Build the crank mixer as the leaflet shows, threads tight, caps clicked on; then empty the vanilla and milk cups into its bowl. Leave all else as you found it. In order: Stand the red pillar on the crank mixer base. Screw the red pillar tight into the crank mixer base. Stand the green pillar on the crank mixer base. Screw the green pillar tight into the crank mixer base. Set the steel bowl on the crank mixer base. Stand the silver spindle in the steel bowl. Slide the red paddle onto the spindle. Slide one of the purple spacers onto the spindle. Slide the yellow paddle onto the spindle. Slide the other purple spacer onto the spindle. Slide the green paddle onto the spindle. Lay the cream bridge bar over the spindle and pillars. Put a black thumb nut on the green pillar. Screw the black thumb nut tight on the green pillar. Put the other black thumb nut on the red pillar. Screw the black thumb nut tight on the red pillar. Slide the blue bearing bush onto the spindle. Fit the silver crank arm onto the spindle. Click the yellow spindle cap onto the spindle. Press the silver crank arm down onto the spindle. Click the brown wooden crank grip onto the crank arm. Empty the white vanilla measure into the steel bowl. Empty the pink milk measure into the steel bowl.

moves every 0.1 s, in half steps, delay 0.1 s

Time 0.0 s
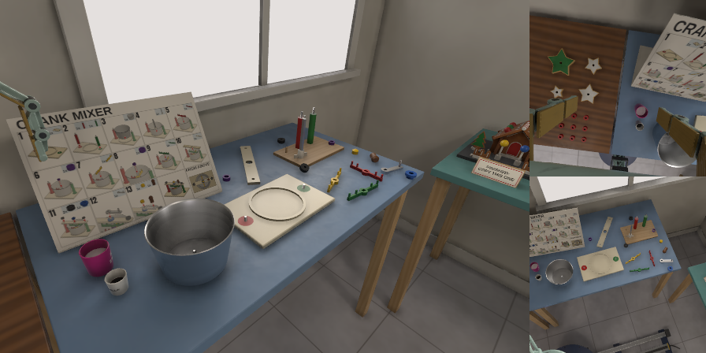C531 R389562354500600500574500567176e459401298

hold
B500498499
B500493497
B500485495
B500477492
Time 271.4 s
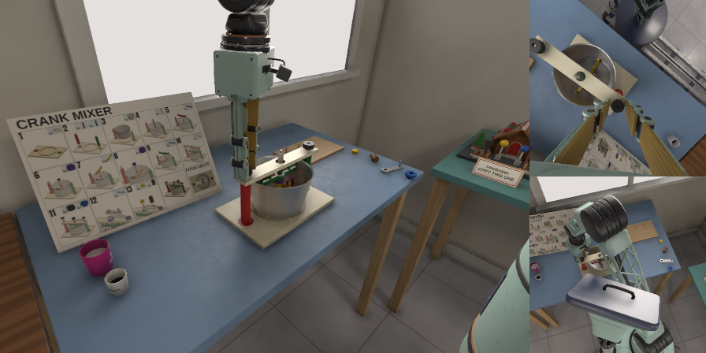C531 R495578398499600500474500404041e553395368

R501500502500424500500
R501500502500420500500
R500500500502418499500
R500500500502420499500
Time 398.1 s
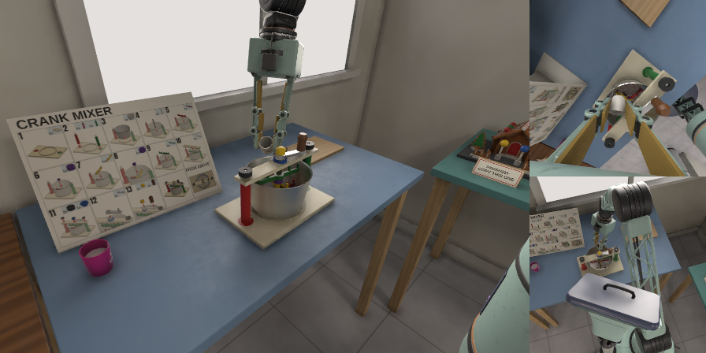C531 R508578431492596474595499468035e565403401

hold
hold
R498482497
R495464492
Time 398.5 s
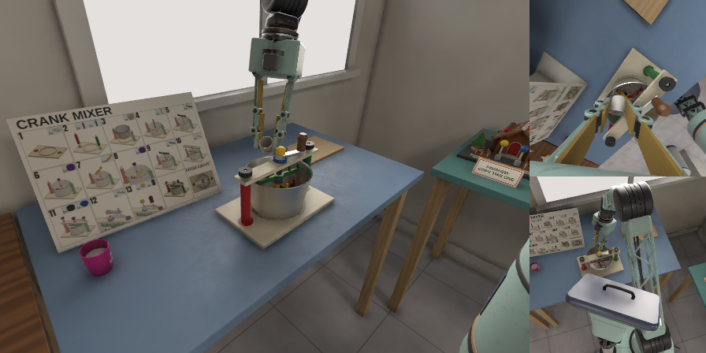C531 R507577431491596474594500467035e565403400

R477456472498502504500
R458468449496506505500
R438482426491512508500
R427494412487518513500
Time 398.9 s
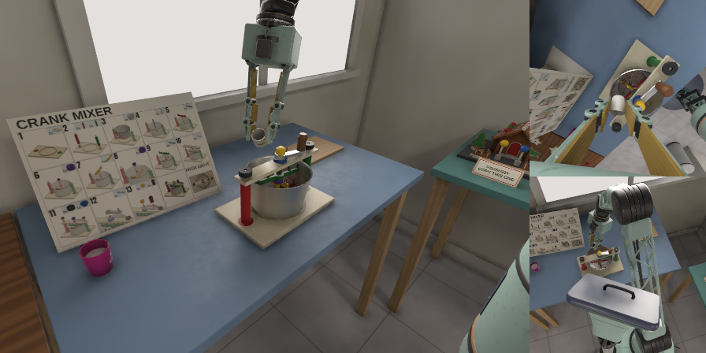C531 R499569421487595473593502463035e565398392

R422506408485522517500
R420510409484522520500
R422518408484522520500
R423522409483522518500
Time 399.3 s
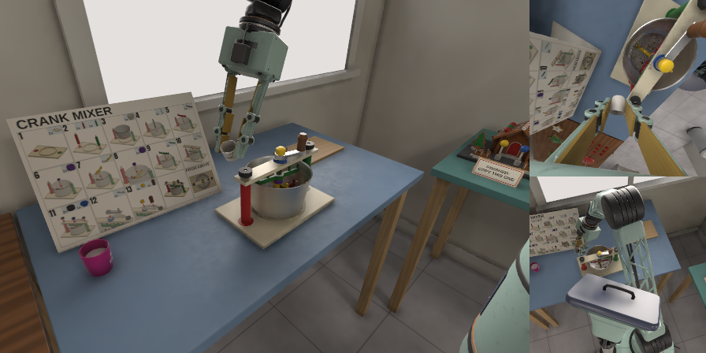C531 R484570404475591468586507450035e561398387

R424528411483520518500
R425530413481520519500
R425536413480522517500
R426540414482522516500
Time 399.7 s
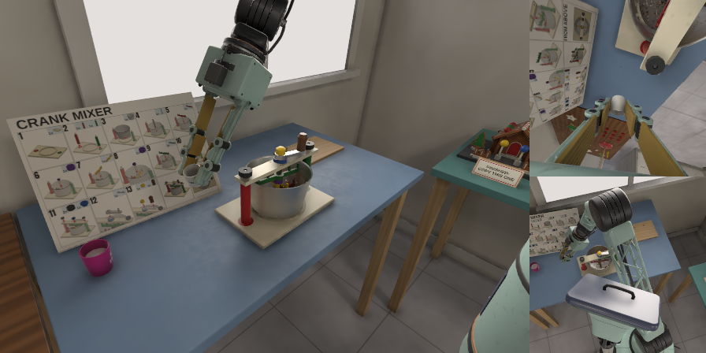C531 R466578382459583463576508435035e548404382

R426546414482520516500
R430550417481520515500
R430558421479520516500
R433566424481520515500
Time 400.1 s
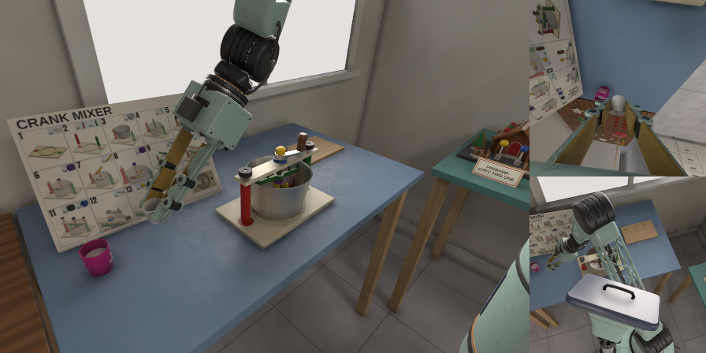C531 R451588364447574460565505424035e533415379

R440578432481520515500
R449584440483518514500
R465582461486514511500
R480572477491508508500
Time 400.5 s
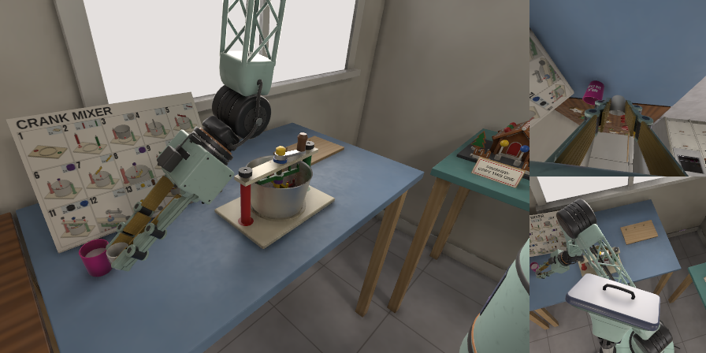C531 R440605351436565458555501417035e515434377

R492554491
R496540498498502501500
R500526500
R500516500
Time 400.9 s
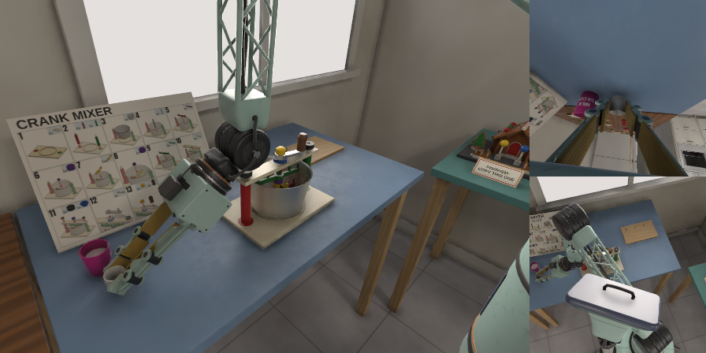C531 R438613350434562458554500416035e509443379

hold
hold
hold
R500500500500500500518
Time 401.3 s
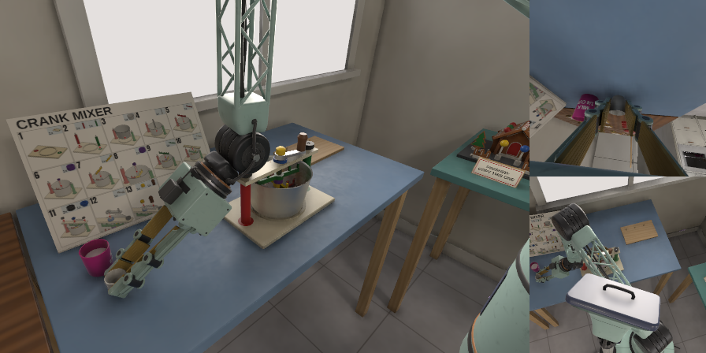C531 R438614350434563458554500416035e508444379

hold
hold
hold
hold
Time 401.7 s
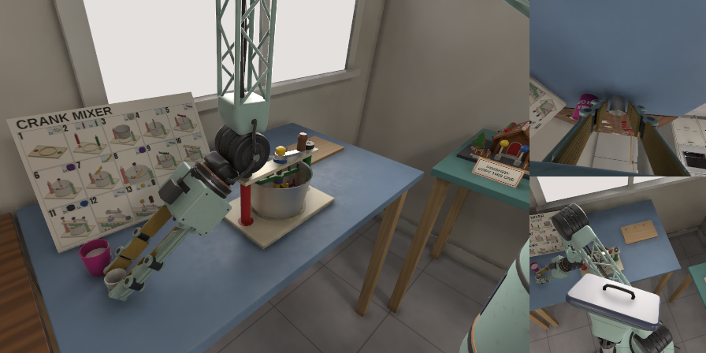C531 R438614350434563458553500416054e508444379

hold
hold
hold
hold
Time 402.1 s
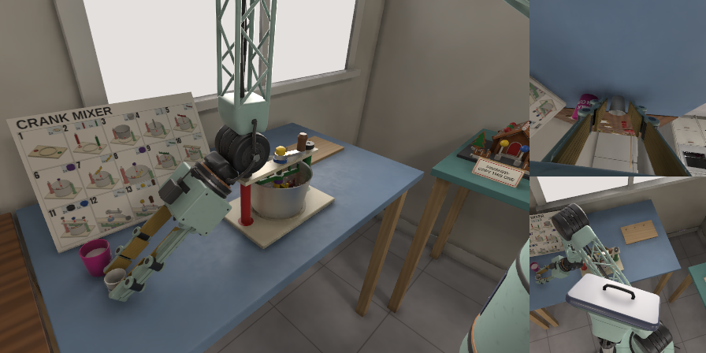C531 R438614350434563458554500416054e508444379

R500480500
R500458500
R501436502
R498430504500498500512
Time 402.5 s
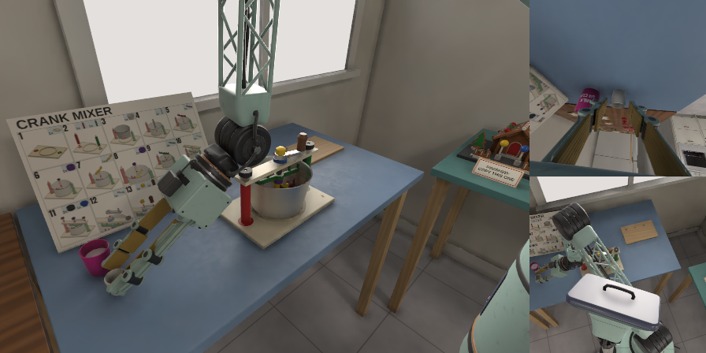C531 R439608350434563458553500415054e510441378

R486434511498492501500
R471444521497486502500
R452460536496482500500
R444472546497482499500
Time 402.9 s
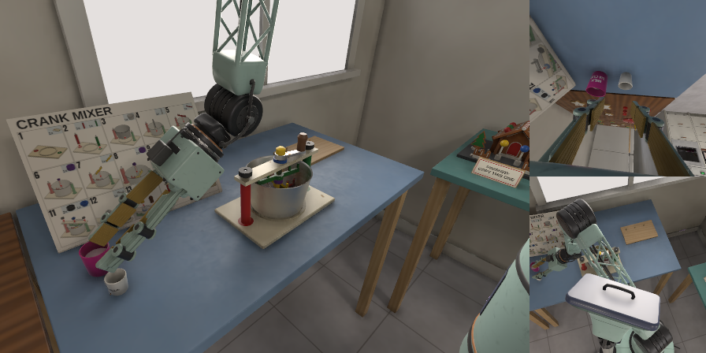C531 R434595353437562454559500419066e518430378

R447488543500484500500
R458498534503488501500
R472506523
R483510511501500502500
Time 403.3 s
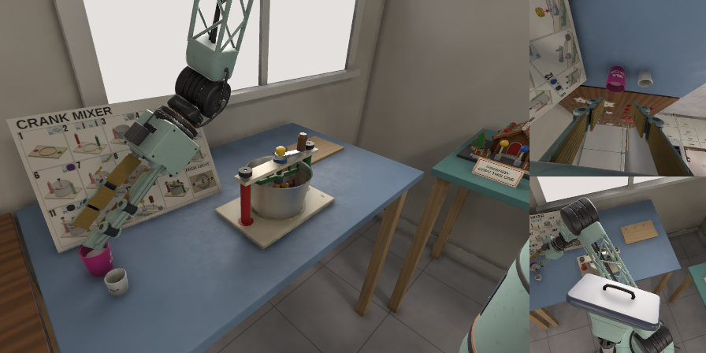C531 R423593362444563447568499427066e518434384

R493512504
R498510501
R500506500
hold
